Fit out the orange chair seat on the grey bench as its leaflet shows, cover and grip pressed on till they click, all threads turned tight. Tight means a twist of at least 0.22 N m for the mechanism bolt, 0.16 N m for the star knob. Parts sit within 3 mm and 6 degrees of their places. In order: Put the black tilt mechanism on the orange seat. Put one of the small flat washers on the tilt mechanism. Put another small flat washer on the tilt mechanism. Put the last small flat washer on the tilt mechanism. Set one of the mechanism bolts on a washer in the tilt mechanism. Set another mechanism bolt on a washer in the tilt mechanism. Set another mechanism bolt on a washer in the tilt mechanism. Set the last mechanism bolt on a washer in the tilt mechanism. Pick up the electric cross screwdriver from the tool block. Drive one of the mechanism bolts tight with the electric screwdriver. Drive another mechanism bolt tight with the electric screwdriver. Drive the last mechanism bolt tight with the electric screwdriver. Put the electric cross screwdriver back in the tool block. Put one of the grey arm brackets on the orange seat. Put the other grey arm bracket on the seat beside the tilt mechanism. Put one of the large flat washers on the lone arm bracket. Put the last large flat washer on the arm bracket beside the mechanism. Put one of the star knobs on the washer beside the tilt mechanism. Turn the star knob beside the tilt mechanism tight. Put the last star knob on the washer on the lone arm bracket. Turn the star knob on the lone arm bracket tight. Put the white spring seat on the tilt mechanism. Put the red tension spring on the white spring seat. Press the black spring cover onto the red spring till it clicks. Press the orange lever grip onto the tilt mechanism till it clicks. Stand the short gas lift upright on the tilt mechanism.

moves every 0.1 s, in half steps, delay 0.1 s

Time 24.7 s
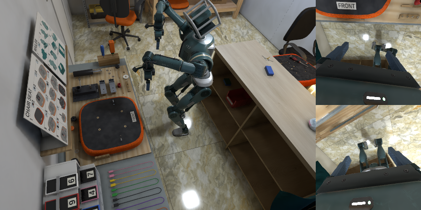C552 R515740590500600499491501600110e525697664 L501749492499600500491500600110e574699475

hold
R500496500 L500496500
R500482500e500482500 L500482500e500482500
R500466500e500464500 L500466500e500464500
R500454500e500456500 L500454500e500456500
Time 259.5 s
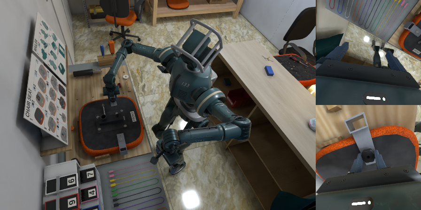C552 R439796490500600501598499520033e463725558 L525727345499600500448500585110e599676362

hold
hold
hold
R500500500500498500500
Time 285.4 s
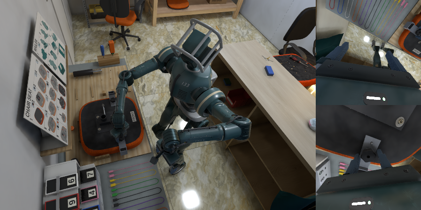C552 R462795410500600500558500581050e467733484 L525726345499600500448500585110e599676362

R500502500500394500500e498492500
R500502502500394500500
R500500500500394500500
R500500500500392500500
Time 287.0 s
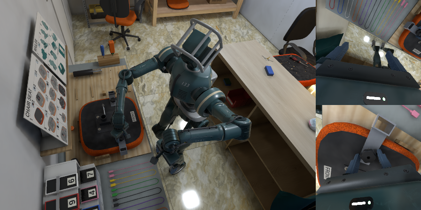C552 R462796410500600501450501414050e467730484 L525727345499600500448500585110e599676362

R500500500500392500500
R500502500500400500460e500496502
R500502500500436500460
R500498500500478500460
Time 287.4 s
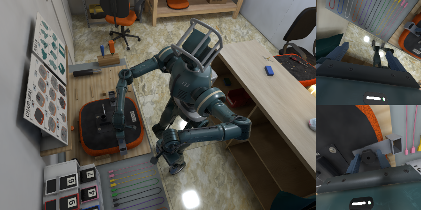C552 R462796410500600501522501402043e467729484 L525727345499600500448500585110e599676362

R500500500500498500461
hold
hold
R500500500500508500500
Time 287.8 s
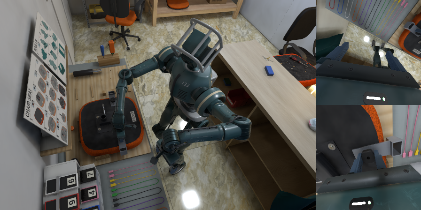C552 R462796410500600501526501403034e467729484 L525727345499600500448500585110e599676362

R500500500500546500500
R500500500500588500500
R500500500500608500500e500498502
R500500500500610500500
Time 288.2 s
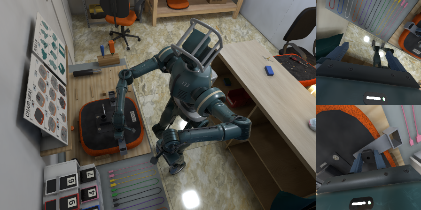C552 R462796410500600501482501402034e467730484 L525727345499600500448500585110e599676362

R500500500500610500500
R500500500500610500500
R500498500500612500500e500500500
R500498500500612500500
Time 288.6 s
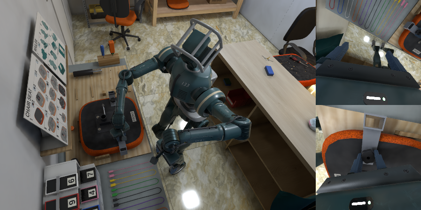C552 R462796410500600501415501448034e467730484 L525727345499600500448500585110e599676362

R500498500500610500500
R500498500500612500500e500500502
R500498500500612500500
R500498500500612500500
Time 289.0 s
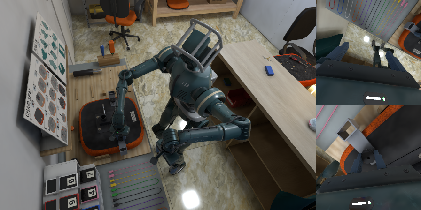C552 R462796410500600501404500528034e467731484 L525727345499600500448500585110e599676362

R500498500500612500500e500500500
R500498500500612500500
R500498500500612500500
R500498500500612500500
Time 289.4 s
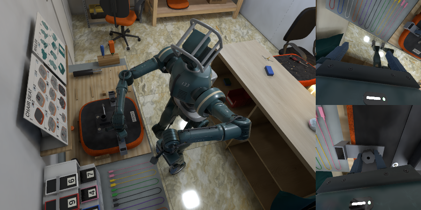C552 R462796410500600501457499590034e467731484 L525727345499600500448500585110e599676362

R500498500500610500500e500500502
R500498500500612500500
R500498500500610500500
R500498500500610500500
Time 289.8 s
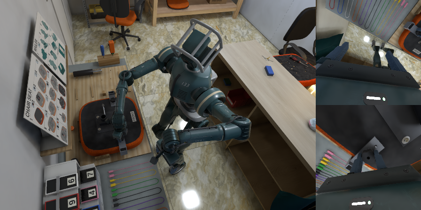C552 R462797410500600501538499593034e467732484 L525727345499600500448500585110e599676362

R500498500500600500500e500500500
R500498500500586502500
R500498500500552500500
R500498500500518500500
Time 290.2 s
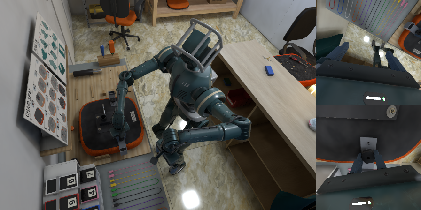C552 R462797410500600501588499548034e467733484 L525727345499600500448500585110e599676362

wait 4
R500496500
hold
R500494500
hold
hold
R500494498500500502516
hold
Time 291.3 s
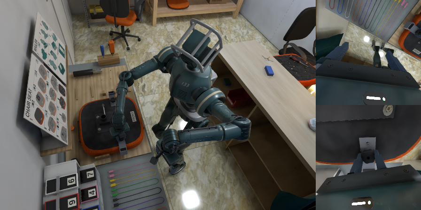C552 R462797410500600501589499545034e467734484 L525727345499600500448500585110e599676362

hold
hold
R500504502
hold
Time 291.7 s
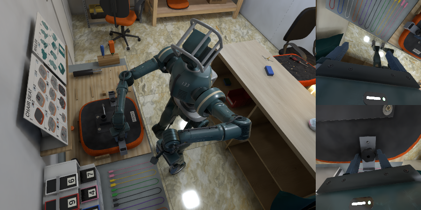C552 R462796410500600501589500545050e467733484 L525727345499600500448500585110e599676362

R500502502500476500500
R500500500500430500500
R500500500500400498500
R500500500500390498500e498490498
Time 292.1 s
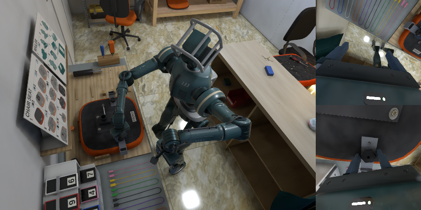C552 R462796410500600500576500565050e467733484 L525727345499600500448500585110e599676362

R500500500500390500500
R500498500500390500500
R500500500500388500500
R500500500500388500500e500494500
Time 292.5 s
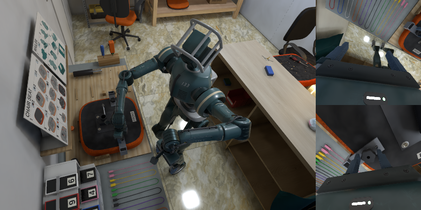C552 R462796410500600501504499600050e467732484 L525727345499600500448500585110e599676362

R500500500500390500500
R500500500500390500500
R502502500500388500500e498492498
R500500500500388500500
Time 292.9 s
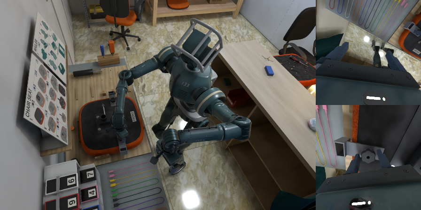C552 R462796410500600501428500570050e467732484 L525727345499600500448500585110e599676362

R500498500500388500500
R500500500500390500500
R500500500500390500500e500496500
R500500500500388500500
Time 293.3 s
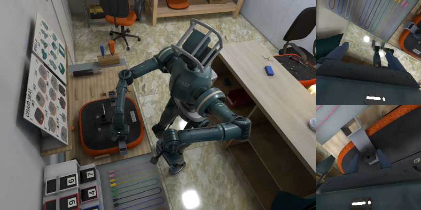C552 R462796410500600501400500493050e467731484 L525727345499600500448500585110e599676362

R500500500500388500500
R500500500500388500500e500496500
R500500500500388500500
R500500500500390500500
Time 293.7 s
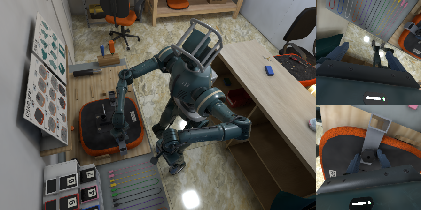C552 R462796411500600501439501421050e467730484 L525727345499600500448500585110e599676362

R500500500500390500500e499494496
R500500500500390500500
R500500500500388500500
R500500500500388500500e500494498
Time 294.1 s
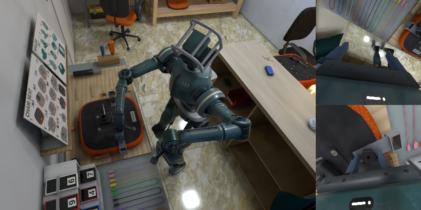C552 R462796410500600501516501401050e467729484 L525727345499600500448500585110e599676362

R500500500500400500500
R500500500500420500500
R500500500500448500460
R500500500500478500460
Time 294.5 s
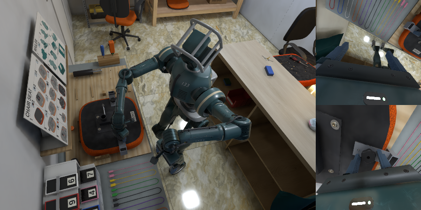C552 R462796410500600501578500438050e467728484 L525727345499600500448500585110e599676362

R500500500500496500460
R500500500500500500464
hold
hold
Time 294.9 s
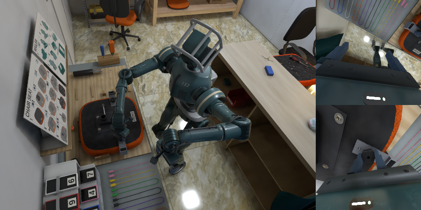C552 R462796410500600501584500446034e467729484 L525727345499600500448500585110e599676362

R500500500500526500500
R500500500500570500500
R500500500500602500500e500498500
R500500500500610500500
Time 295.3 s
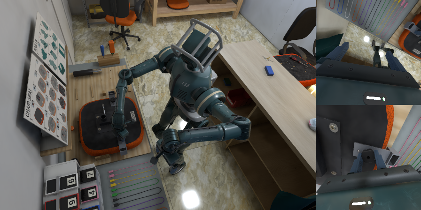C552 R462796410500600501561501421034e467729484 L525727345499600500448500585110e599676362

R500500500500610500500
R500500500500612500500
R500500500500612500500e500500502
R500500500500610502500
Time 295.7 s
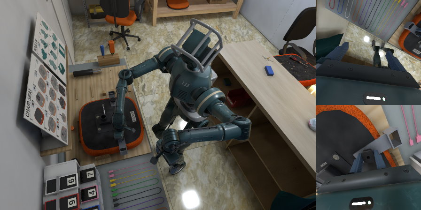C552 R462796410500600501482501402034e467730484 L525727345499600500448500585110e599676362

R500500500500610502500
R500500500500612500500e500500500
R500500500500610500500
R500500500500612500500
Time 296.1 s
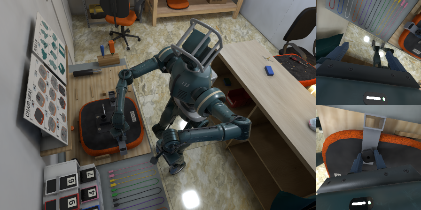C552 R462796410500600501415501447034e467730484 L525727345499600500448500585110e599676362

R500498500500612500500
R500498500500612500500e500500502
R500498500500610500500
R500498500500610500500
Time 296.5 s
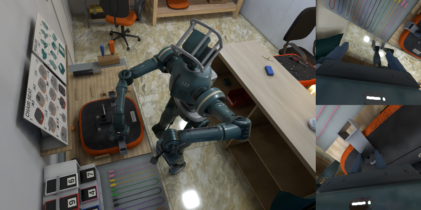C552 R462796410500600500404500528034e467731484 L525727345499600500448500585110e599676362

R500498500500610500500e500500502
R500498500500612500500
R500498500500612500500
R500498500500610500500e500500498
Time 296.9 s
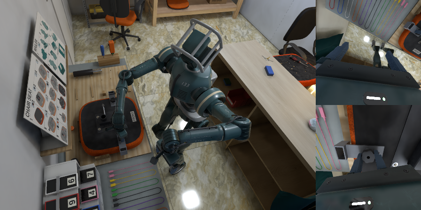C552 R462796410500600501456499590034e467731484 L525727345499600500448500585110e599676362

R500498500500610500500
R500498500500612500500
R500498500500612500500
R500498500500612500500e500502500
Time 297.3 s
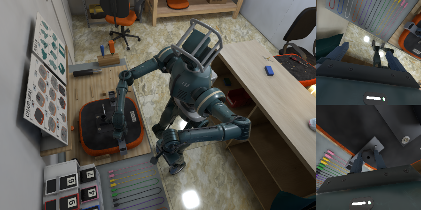C552 R462796410500600501537499593034e467732484 L525727345499600500448500585110e599676362

R500498500500600500500
R500498500500580500500
R500498500500552500500
R500498500500524500500
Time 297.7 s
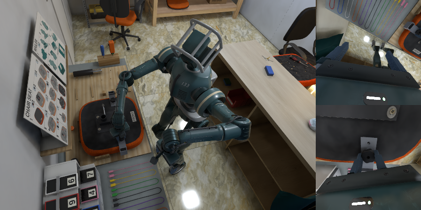C552 R462796410500600501587499550034e467733484 L525727345499600500448500585110e599676362

hold
hold
R500498498500498500516
hold
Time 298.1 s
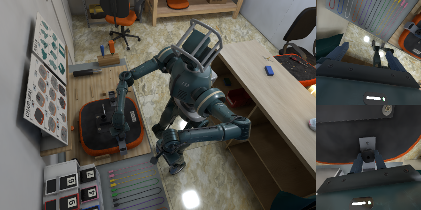C552 R462796410500600501590499544035e467734484 L525727345499600500448500585110e599676362

R500500500500500500500
hold
R500500502500492500500
R500500500500454500500
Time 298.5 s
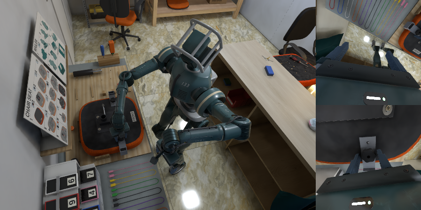C552 R462796410500600501589499545050e467734484 L525727345499600500448500585110e599676362

R500500500500412500500e498488498
R500500500500394500500
R500500500500390500500
R500500500500390500500
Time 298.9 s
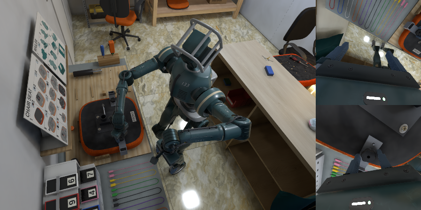C552 R462796410500600501545499589050e467732484 L525727345499600500448500585110e599676362

R500500500500388500500e498492498
R500500500500390500500
R500500500500388500500
R502500500500390498500
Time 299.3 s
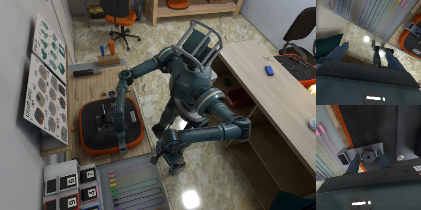C552 R462796410500600500463499593050e467731484 L525727345499600500448500585110e599676362

R502500500500390500500e498494498
R500500500500390500500
R498500502500388500500
R500500500500390500500e500494500
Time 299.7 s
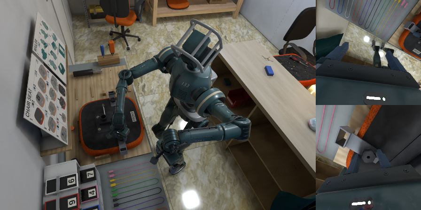C552 R462796410500600500406500535050e467731484 L525727345499600500448500585110e599676362

R500500500500388500500
R500500500500388500500
R500500500500388500500
R500500500500390500500e500494500
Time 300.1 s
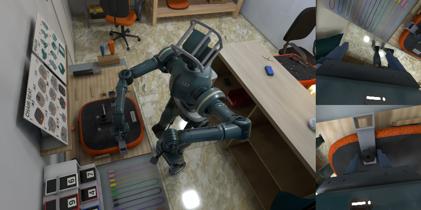C552 R462796410500600501411501454050e467730484 L525727345499600500448500585110e599676362

R500500500500388500500
R500500500500388502500
R500500500500388502500e498492498
R500500500500388500500
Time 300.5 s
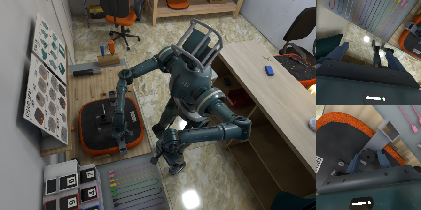C552 R462796410500600500474500403050e467730484 L525727345499600500448500585110e599676362

R500498500500388500500
R500500500500390500500
R500500500500392500500
R500502500500412500500e500496500
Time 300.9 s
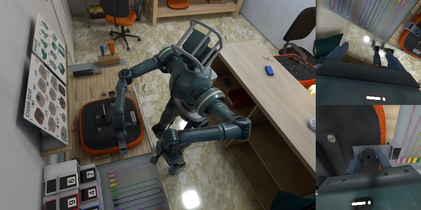C552 R462796410500600500554500416050e467729484 L525727345499600500448500585110e599676362

R500500500500434500500
R500500500500464500500
R500500500500488500500
hold
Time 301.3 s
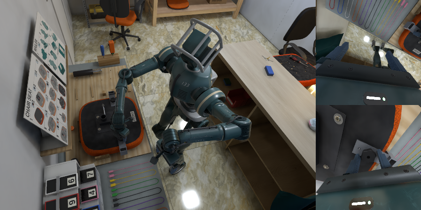C552 R462796410500600500583500445050e467728484 L525727345499600500448500585110e599676362

R500500500500500500460
R500500500500500500460
R500500500500502500460
R500500500500502500462
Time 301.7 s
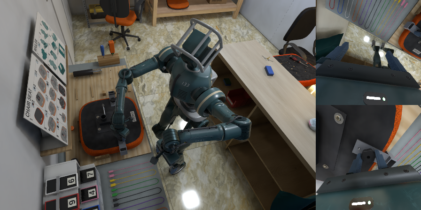C552 R462796410500600500584500445035e467729484 L525727345499600500448500585110e599676362

hold
hold
R500500500500508500500
R500500500500546500500
R500500500500588500500
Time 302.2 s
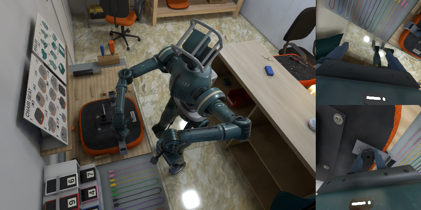C552 R462796410500600500582500443034e467729484 L525727345499600500448500585110e599676362

R500500500500606500500e500500500
R500500500500610500500
R500500500500612500500e500500500
R500500500500612500500
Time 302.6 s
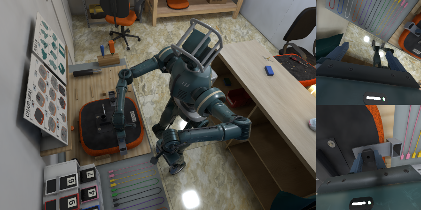C552 R462796410500600501523501403034e467729484 L525727345499600500448500585110e599676362

R500500500500610500500
R500500500500610500500e500498500
R500500500500612500500
R500500500500612500500
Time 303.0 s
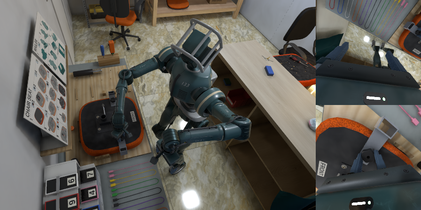C552 R462796410500600501443501418034e467729484 L525727345499600500448500585110e599676362

R500500500500610500500
R500500500500610500500e500498500
R500500500500610500500
R500498500500612500500
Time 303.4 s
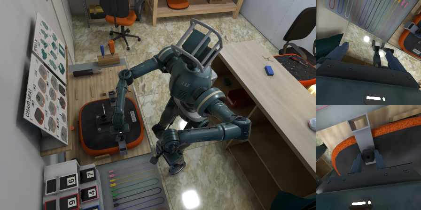C552 R462796410500600501401500487034e467730484 L525727345499600500448500585110e599676362

R500498500500612500500
R500498500500610500500e500500500
R500498500500612500500
R500498500500610500500
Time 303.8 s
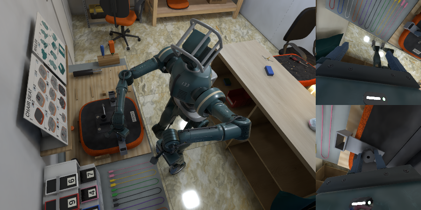C552 R462796410500600501424500565034e467731484 L525727345499600500448500585110e599676362

R500498500500612500500e500502500
R500498500500612500500
R500498500500612500500
R500498500500612500500e500502500
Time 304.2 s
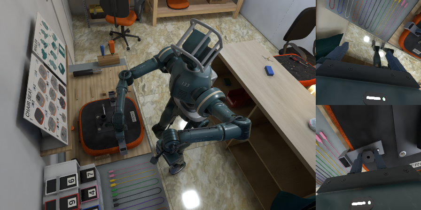C552 R462796410500600501497500600034e467732484 L525727345499600500448500585110e599676362

R500498500500612500500
R500498500500608500500
R500498500500590500500
R500498500500564500500e500500500
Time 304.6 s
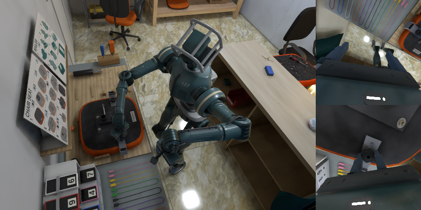C552 R462796410500600500572500570033e467733484 L525727345499600500448500585110e599676362

R500498500500536500500
hold
hold
R500498500500500500516
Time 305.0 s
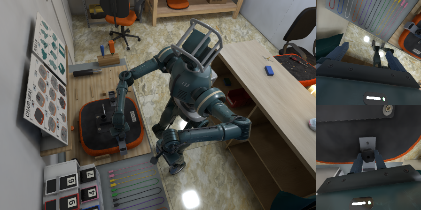C552 R462796410500600500589500545033e467733484 L525727345499600500448500585110e599676362

hold
hold
hold
R500500500500492500500
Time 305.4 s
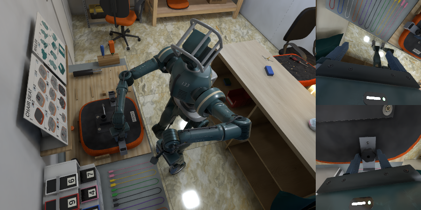C552 R462796410500600500589500545049e467733484 L525727345499600500448500585110e599676362

R500500500500452500500
R500500500500412500500
R500500500500394500500e498490498
R500502500500390500500
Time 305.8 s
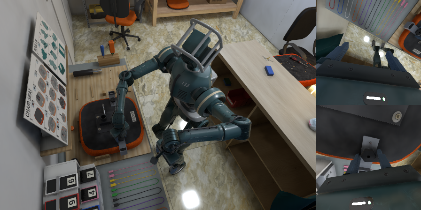C552 R462796410500600500569500572049e467733484 L525727345499600500448500585110e599676362

R500500500500390500500
R500500500500390500500
R500500500500388500500e500494500
R500500500500388500500
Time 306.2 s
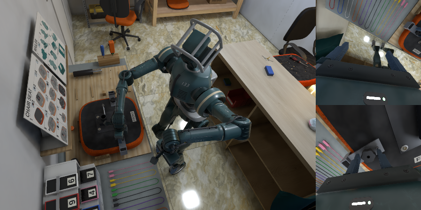C552 R462796410500600500494500600049e467732484 L525727345499600500448500585110e599676362

R500500500500390500500
R500500500500390500500e498492498
R500500500500390500500
R500498500500388500500
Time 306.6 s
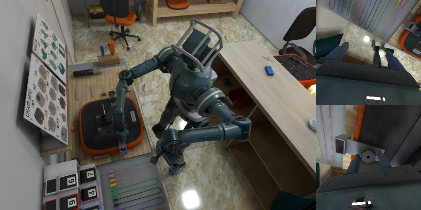C552 R462796410500600500421500562049e467731484 L525727345499600500448500585110e599676362

R502500500500388500500
R500500500500388500500e500492500
R500500500500390500500
R500500500500388502500
